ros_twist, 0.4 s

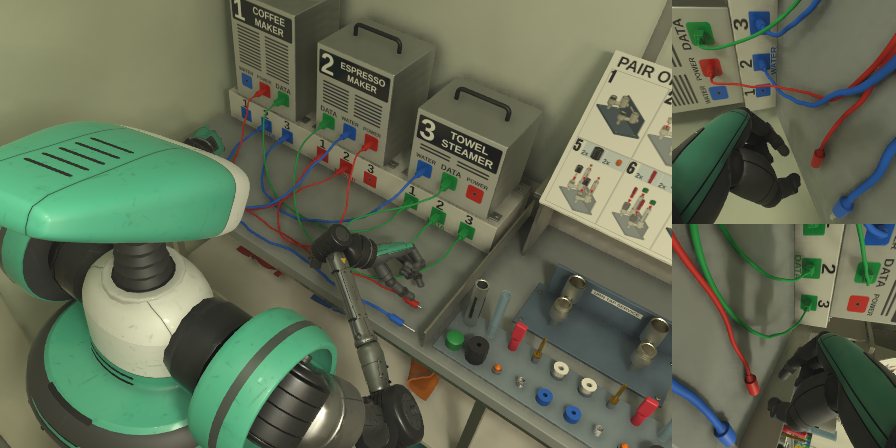R 498 -161 46, 6 -76 -64, 100 9 -1, 13, tips 15 27 124, 15 67 126, 6 43 74, -10 41 67, -22 40 59. L 499 480 55, 1 77 -63, -100 3 1, 13, tips 15 -27 124, 15 -67 125, 6 -43 74, -10 -40 66, -22 -39 59. Base. Camera -219 -472 983, 57 41 -71, 61 -79 4

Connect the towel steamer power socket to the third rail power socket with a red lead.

right_twist: {linear: {x: 0.000, y: 0.000, z: -0.019}, angular: {x: 0.02, y: -0.03, z: -0.07}}
right_gripper: {position: 0.013}
right_thumb: {thumb_x: 0.000, thumb_y: 0.000, thumb_z: 0.000}
right_index: {index_x: 0.000, index_y: 0.000, index_z: 0.000}
right_middle: {middle_x: 0.000, middle_y: 0.000, middle_z: 0.000}
right_ring: {ring_x: 0.000, ring_y: 0.000, ring_z: 0.000}
right_little: {little_x: 0.000, little_y: 0.000, little_z: 0.000}
left_twist: {linear: {x: -0.001, y: 0.001, z: -0.035}, angular: {x: -0.01, y: -0.02, z: 0.05}}
left_gripper: {position: 0.013}
left_thumb: {thumb_x: 0.000, thumb_y: 0.000, thumb_z: 0.000}
left_index: {index_x: 0.000, index_y: 0.000, index_z: 0.000}
left_middle: {middle_x: 0.000, middle_y: 0.000, middle_z: 0.000}
left_ring: {ring_x: 0.000, ring_y: 0.000, ring_z: 0.000}
left_little: {little_x: 0.000, little_y: 0.000, little_z: 0.000}
cmd_vel: {linear: {x: 0.000, y: 0.000}, angular: {z: 0.000}}
